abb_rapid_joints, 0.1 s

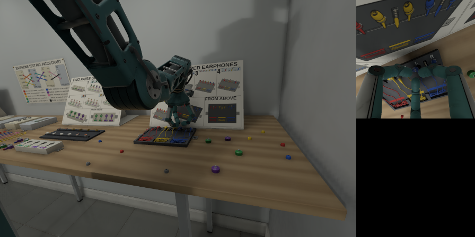R joints -55 27 77 25 -72 141, 331 439 29, 0 0 -100, 6 -100 0, 16, tips 0 -17 136, 14 8 136, -14 8 137. Torso joints 685. Base. Camera 195 -172 255, 20 93 -30, 97 -24 -10
MoveAbsJ [-55.2,26.8,76.9,24.8,-71.8,140.9], vmax, fine, tool0;
g_MoveTo 15.5;
Set_thumb [0.0,-16.5,136.3];
Set_index [13.7,7.9,136.1];
Set_middle [-13.7,7.9,136.6];
Set_torso [685.3];
Set_base [0.0,0.0,0.0];

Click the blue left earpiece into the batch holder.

MoveAbsJ [-55.0,26.8,73.8,25.9,-69.5,138.2], vmax, fine, tool0;
g_MoveTo 18.7;
Set_thumb [0.0,-17.3,136.4];
Set_index [15.0,8.5,136.3];
Set_middle [-15.0,8.5,136.8];
